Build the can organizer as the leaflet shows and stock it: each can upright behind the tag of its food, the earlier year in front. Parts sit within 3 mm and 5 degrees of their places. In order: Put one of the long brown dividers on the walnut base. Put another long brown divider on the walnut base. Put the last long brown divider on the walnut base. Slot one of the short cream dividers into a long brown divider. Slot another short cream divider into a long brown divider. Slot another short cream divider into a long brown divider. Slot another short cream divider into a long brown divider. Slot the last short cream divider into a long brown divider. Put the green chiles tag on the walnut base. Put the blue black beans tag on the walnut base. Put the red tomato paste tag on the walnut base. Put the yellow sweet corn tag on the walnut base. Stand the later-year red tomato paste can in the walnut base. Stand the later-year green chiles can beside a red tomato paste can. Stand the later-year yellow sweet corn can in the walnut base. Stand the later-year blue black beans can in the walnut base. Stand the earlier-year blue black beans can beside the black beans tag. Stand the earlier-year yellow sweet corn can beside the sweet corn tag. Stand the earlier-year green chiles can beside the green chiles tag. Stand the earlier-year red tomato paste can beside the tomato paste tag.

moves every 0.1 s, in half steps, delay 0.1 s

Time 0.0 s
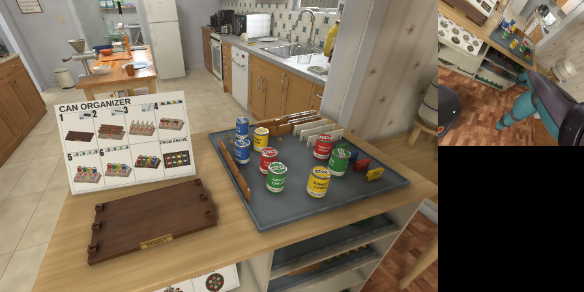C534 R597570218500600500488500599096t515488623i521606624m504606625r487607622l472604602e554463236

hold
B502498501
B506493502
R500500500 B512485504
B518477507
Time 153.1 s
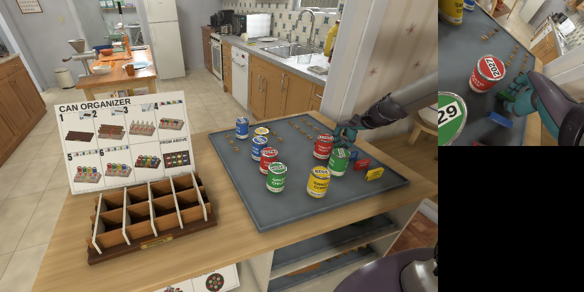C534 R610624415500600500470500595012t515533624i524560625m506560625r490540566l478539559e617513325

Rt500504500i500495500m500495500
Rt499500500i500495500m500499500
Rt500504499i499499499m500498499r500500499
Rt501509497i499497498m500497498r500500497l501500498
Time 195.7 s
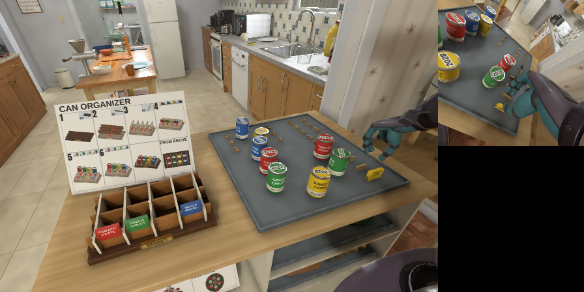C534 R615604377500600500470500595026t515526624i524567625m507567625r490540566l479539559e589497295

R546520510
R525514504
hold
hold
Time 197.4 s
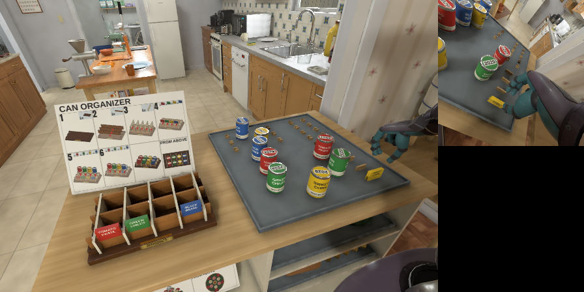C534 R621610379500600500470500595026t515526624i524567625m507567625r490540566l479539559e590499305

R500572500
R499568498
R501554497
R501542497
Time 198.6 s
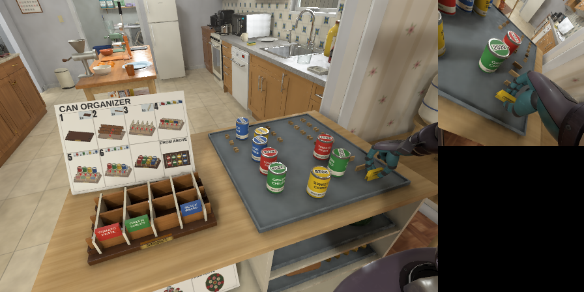C534 R621624379500600500470500595015t515532624i524561626m507563625r490540566l479539559e594503317

Rt500504500i500494500m500496500
Rt500504500i500494500m500496501
Rt499500500i499499500m500496501
R499500498i499500499m500495500
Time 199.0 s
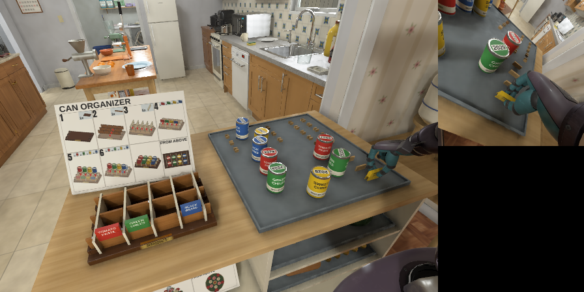C534 R621624379500600500470500596009t515534625i525557627m507558626r490540566l479539559e594503317

Rt500503499i499496499m500499499
Rt501508498i499493498m499498498r500500499l500500499
Rt501512497i499491498m499496498r500500497l501500497
R501498497
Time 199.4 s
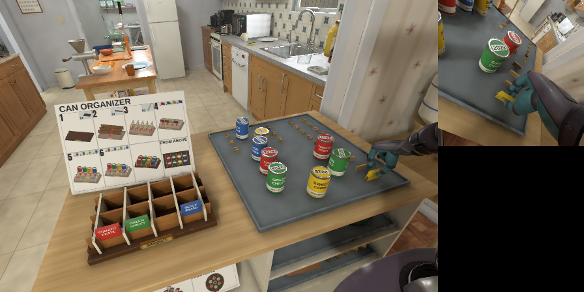C534 R621624379500600500470500595007t515535625i524556626m506557625r490540565l479539558e594503317

R501488497r500500497l501501497
R501474497r500500497l501500497
R501456497l500500498
R501444497r500500497l500500498
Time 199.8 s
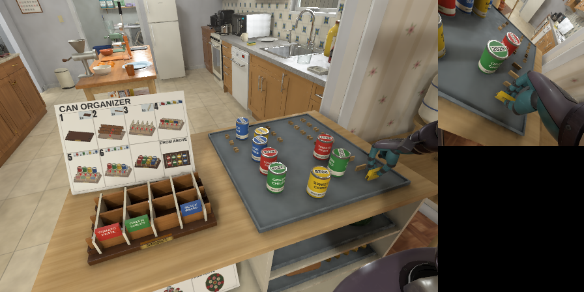C534 R621622379500600500470500595007t515535625i525556627m506557626r490540561l479539555e593502314

R499438498
R499442498r500501497l500501498
R499458498
hold
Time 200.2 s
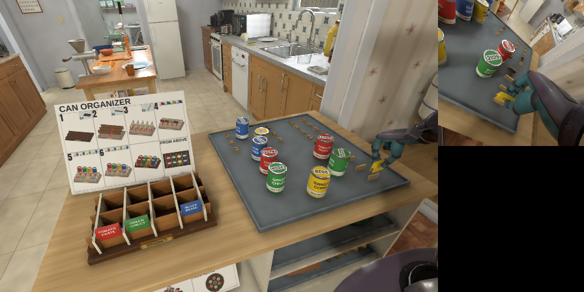C534 R621613379500600500470500595007t514535625i525555626m506557626r490541558l479540553e591500307

Rr499501498l500501499
hold
hold
R486476496
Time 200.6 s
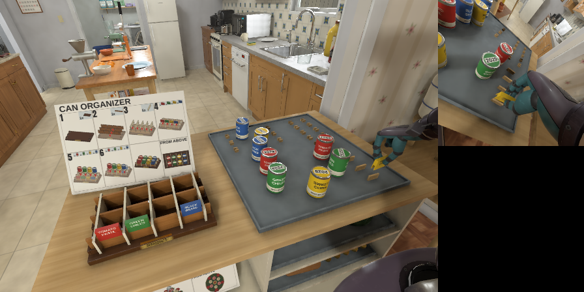C534 R621612379500600500470500595007t514535625i525555626m506557626r490542556l478541552e591499306

R470454491
R437434483
R407426474
R374436471499498498500
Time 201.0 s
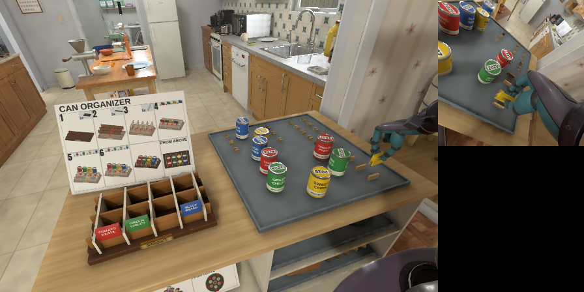C534 R613604377500600500470500595006t514535625i525555626m506557626r490542556l478541552e589497294

R349450471497496499500
R333470474497492499500
R324482479497490499500
R320492480495488497500
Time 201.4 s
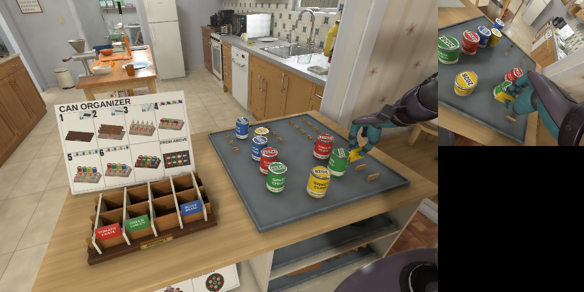C534 R589598373501600499467502594006t514535625i525555626m506557626r490542556l478541552e590496277

R319496483495488497500
R319498483495486497500
R317498483496488499500
R318498481497488499500
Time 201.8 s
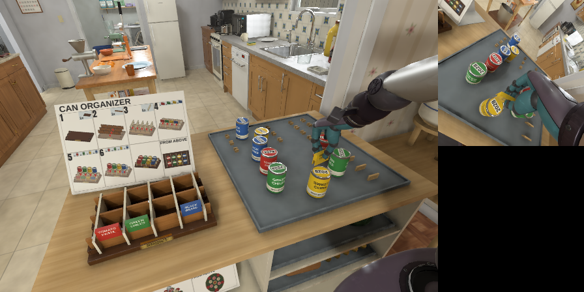C534 R562598371504600496461505592006t514535625i525555626m506557626r490542556l478541552e591496277

R318498479497488499500t503510497m500495497r500501499l500501499
R318498475497490499500
R318498473
R320500468498496501500
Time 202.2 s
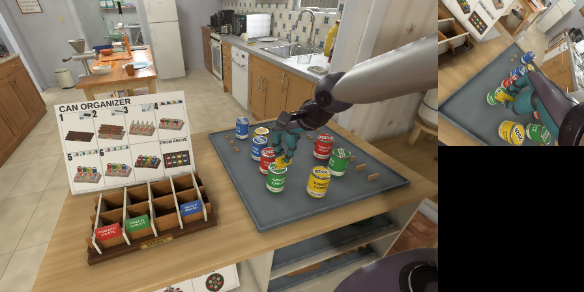C534 R534598367505600495455507589007t515535625i525555626m506557625r490543555l478542551e588496285

R322500461
R325498451499504503500
R330498439501510502500
R335498425503520503500
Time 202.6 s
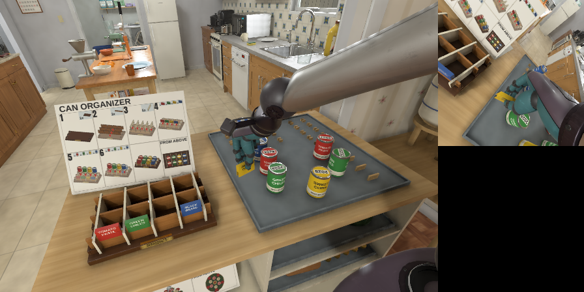C534 R507598361505600493456508589007t515535625i525555626m506557625r490543555l478542551e579498295

R342498412506526504500
R348500406506530506500
R352502406506532506500
R359512419506526504500
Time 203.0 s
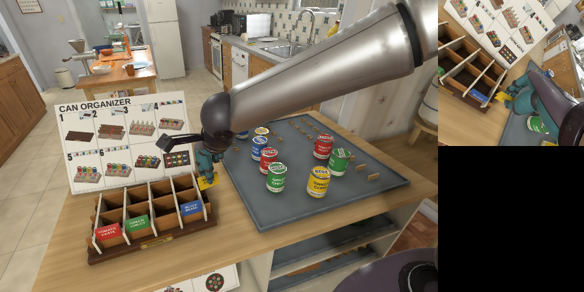C534 R483598348503600495469505595007t515535625i525555626m506557625r490543555l478542551e566501298

R371522436
R392536454503510501500
R416546469501504502500m500496499
R442550479
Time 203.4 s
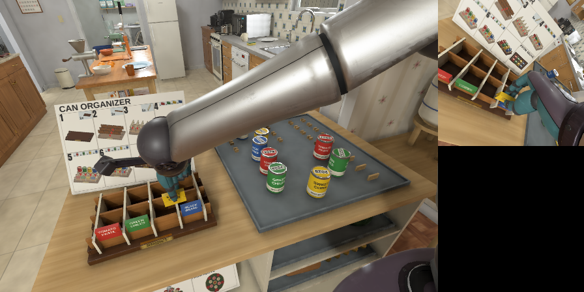C534 R464602339502600497476503597007t515535625i525555626m507557625r490543555l478542551e550507300

R465548489
R483532493
R494518496
hold
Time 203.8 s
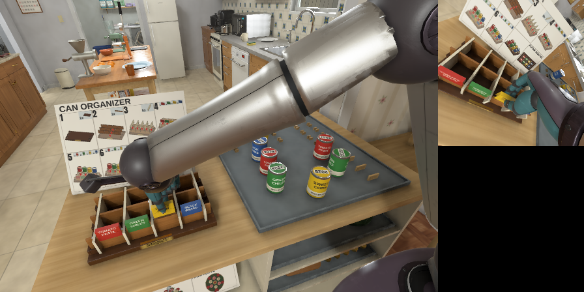C534 R460609338502600497476503597007t515535625i525555626m507557626r490543555l478542551e544511301

hold
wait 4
R504498501
hold
hold
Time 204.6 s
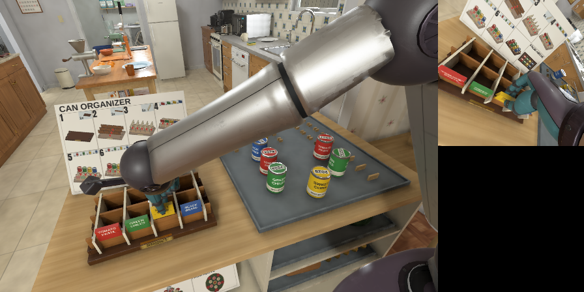C534 R460609338501600497476503597007t515535625i525555626m507557626r490543555l478542551e544511301

R506500500500498500500
R506504500500496500500
R506506500
R504508499501496502500
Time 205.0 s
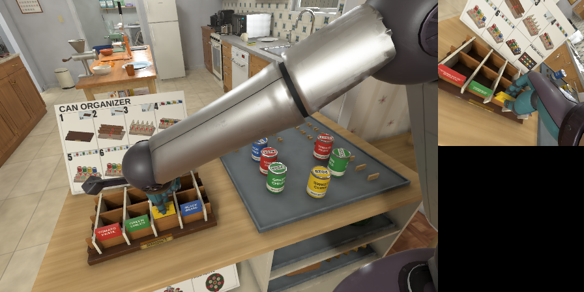C534 R460609338501600497475503597007t515535625i525555626m507557626r490543555l478542551e544511301

R504510499
R502512499
R502514499500500500500
R502518499
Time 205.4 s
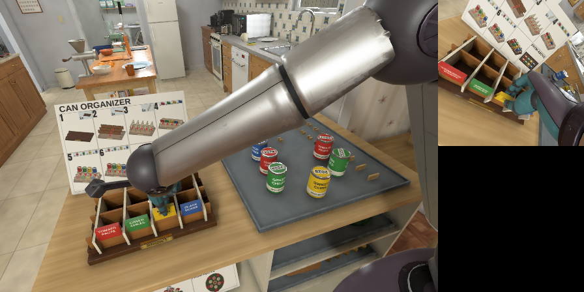C534 R460611338501600497474503596007t515535625i525555626m507557626r490543555l478542551e544511301

R502518499
R504518499
R504512499
hold
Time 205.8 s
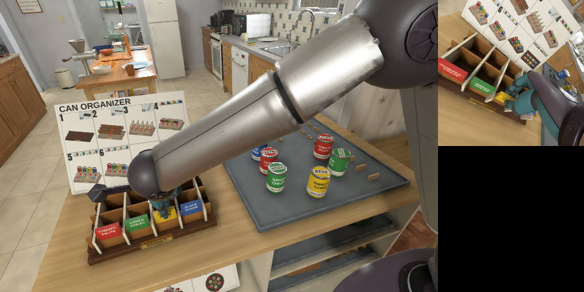C534 R460614338501600497474503597007t515535625i525555626m507557626r490543555l478542551e542512301

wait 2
R502502499t501505499i499496499m499498499
Rt500499500i500499500m500499500
Rt500498500i500502500m500502500
Rt500496500i500505500m501505500
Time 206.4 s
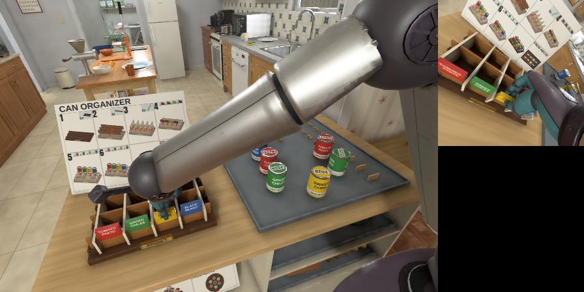C534 R460615338501600497474503597009t515532625i525556627m507557626r490543555l478542551e542512301

Rt500492500i500512500m500510500r500499502l500499501
Rt500494500i499512500m500508500r500498506l501497503
Rt500498500i499506499m499504500r500499505l500499504
Rr500499503l501498504
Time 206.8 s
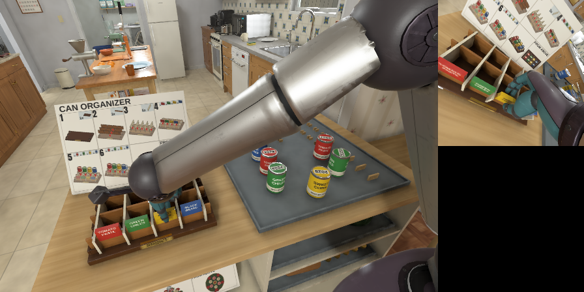C534 R460615338501600497474503597026t515526625i524567626m507566626r490541560l478540553e542512301

Ri500498499r500499505l501499506
Rl501499504
R504488499r500500504
R504468501l500500501
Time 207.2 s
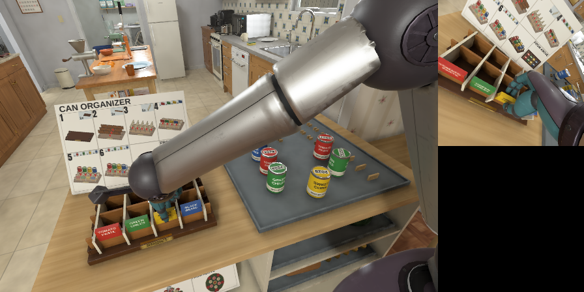C534 R460615338501600497474503597024t515527625i524566625m506566626r490540565l479539559e542512301

R518450509t500490499i500511500m500511499
R541436526500502500500t500478499i500523500m500520500
R573440547500510500500m500521500
R604454571500522500500
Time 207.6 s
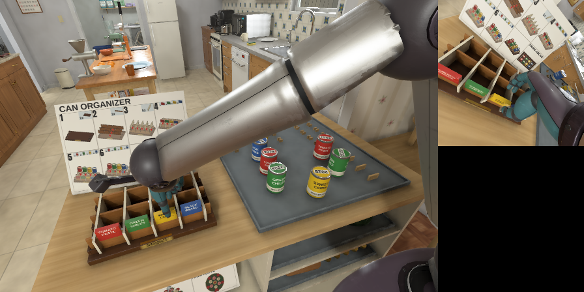C534 R465607341501600497475503597059t515510624i524585626m506584626r490540566l479539559e548508301

R626472586502532499500t500495500
R639486594502540499500
R643494598502544499500
R645498599502548499500
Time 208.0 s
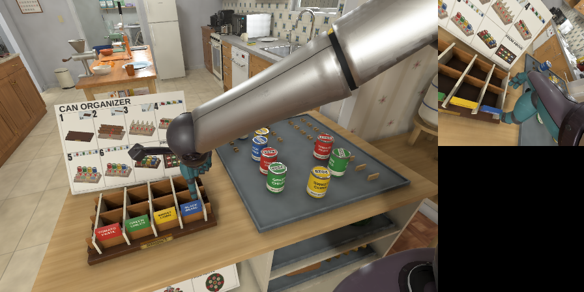C534 R484604355501600498493502600069t515505624i524588625m506589626r490540566l479539559e558504301

R646498601502550499500
R648498600502550499500
R648498600504548499500
R645498599504548499500
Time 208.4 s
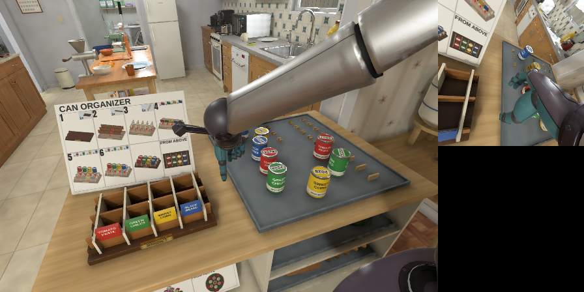C534 R506604371500600498519502598069t515505624i524588625m506589626r490540566l479539559e563502301

R639498593504544499500
R628498586502542499500
R612498576502534499500
R596498565502526499500
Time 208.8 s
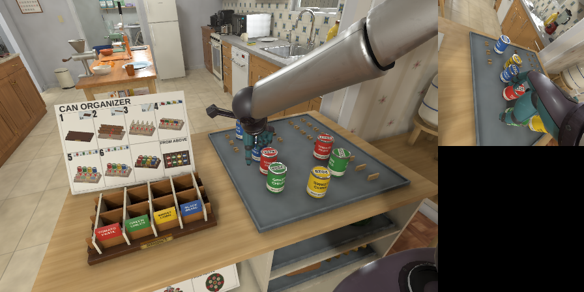C534 R525604385500600499541501591069t515505624i524588625m506589626r490540566l479539559e566502304

R579498554502516499500
R565498542
R547498526
hold
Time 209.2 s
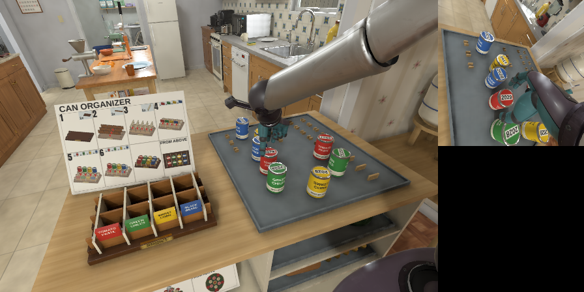C534 R536603392500600500547500588069t515505624i524588625m506589626r490540566l479539559e567502306

R515498506
hold
hold
hold
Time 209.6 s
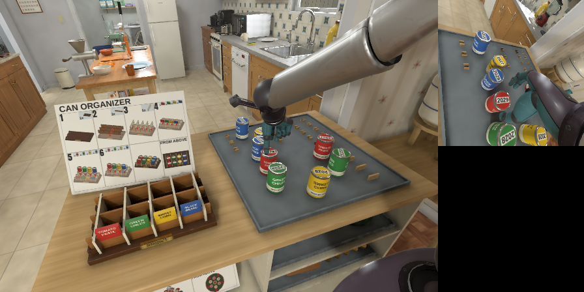C534 R537603393500600500547500588069t515505624i524588625m506589626r490540566l479539559e568502306

hold
R502514499e499504511
R502528499
R502542499
R502546499
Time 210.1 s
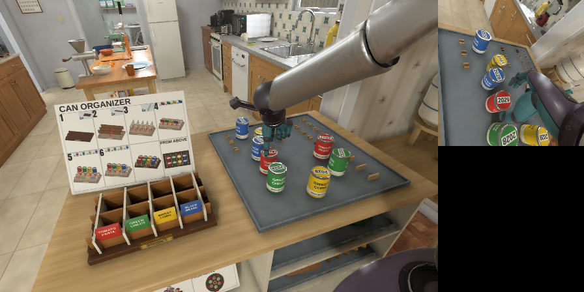C534 R537607393500600500547500588069t515505624i524588625m506589626r490540566l479539559e567503308

R501542497
R503534497
hold
hold
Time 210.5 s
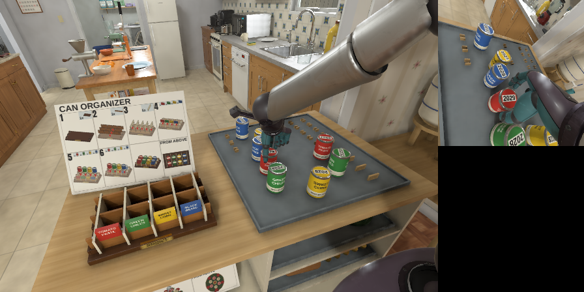C534 R537613393500600500547500588069t515505624i524588625m506589626r490540566l479539559e564504310

R502502499
R502500499t500506500i500495500m500495500
hold
Ri500495500m500495500
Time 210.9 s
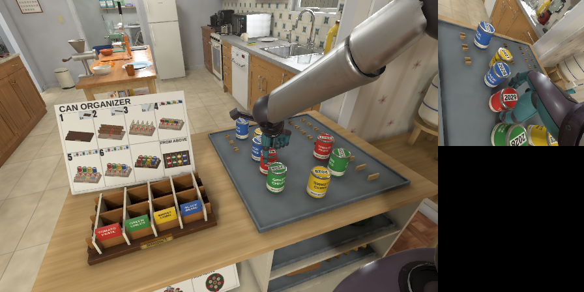C534 R537613393500600500547500588061t515509624i524585625m506585626r490540566l479539559e564505310

Rt500505500i500495500m500495500
Ri500495500m500495500
Rt500504500i500495500m500495500
Rt500499500i500495500m500495500
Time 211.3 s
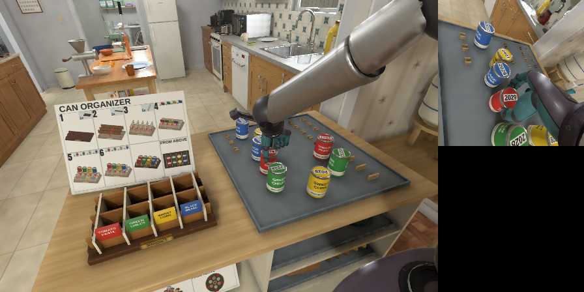C534 R537613393500600500547500588051t515513624i524579625m506580626r490540566l479539559e564505310

Ri500495500m500494500
Ri499500500m500494500
Rt500505500i500499500m500499499
Rt501512499i500498500m500499499r500500498l500501498
Rt501518498i500493499m500496498r500500497l501500497
